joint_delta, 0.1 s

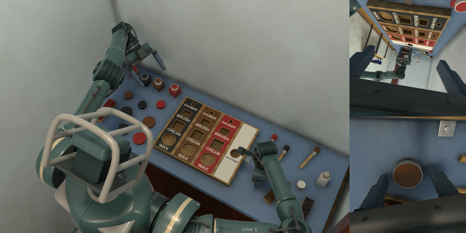R joints 83 66 -95 106 -96 80 -64, 431 -327 26, 0 -1 -100, 97 26 0, 71. L joints 114 -5 139 58 74 109 44, 540 206 199, -22 -75 -63, 97 -25 -5, 110. Torso joints 335. Base. Camera -171 -427 1369, 43 33 -84, 52 -85 -7

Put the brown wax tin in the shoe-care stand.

R499502501499504497496467 B500500500
